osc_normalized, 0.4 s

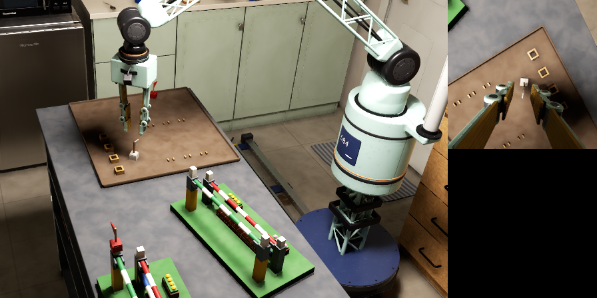R 951 -96 143, 0 0 -100, 78 -63 0, 38. Base. Camera 1380 1344 1122, -38 -72 -58, -91 41 9

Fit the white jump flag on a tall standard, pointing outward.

[0.015, -0.050, -0.148, -0.001, -0.002, -0.019, 0.57, 0.000, 0.000, 0.000]
